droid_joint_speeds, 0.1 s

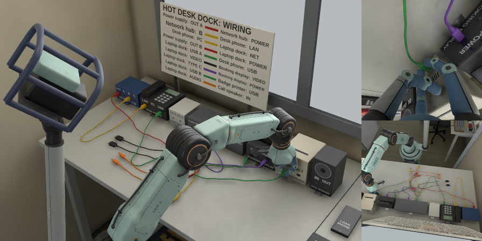R joints 18 29 64 8 64 -24, 623 -168 47, 18 1 -98, 98 7 18, 23, tips 0 28 102, 15 5 148, -13 5 147. Torso joints 41. Base. Camera -501 -759 1179, 59 56 -58, 65 -76 -7

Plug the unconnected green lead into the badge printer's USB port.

[-0.02, -0.01, 0.03, -0.04, -0.04, 0.27, 0.94, 0.000, 0.000, 0.000, -0.040, 0.000, -0.009, 0.013, 0.006, 0.003, 0.000, 0.000, 0.000, 0.00]
